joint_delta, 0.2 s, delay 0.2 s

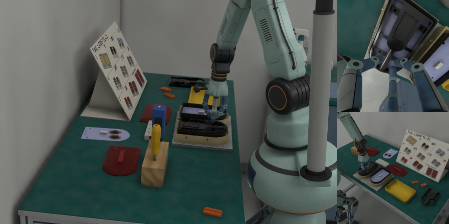R joints 51 17 134 21 26 21, 205 -256 101, 3 4 -100, -2 -100 -5, 21, tips 0 -33 147, 10 6 146, -10 6 146. Torso joints 275. Base. Camera 246 1487 871, 7 -91 -40, -99 -10 6

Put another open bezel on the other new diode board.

R501501499501500498499t500500500i500500500m500500500 B497488500
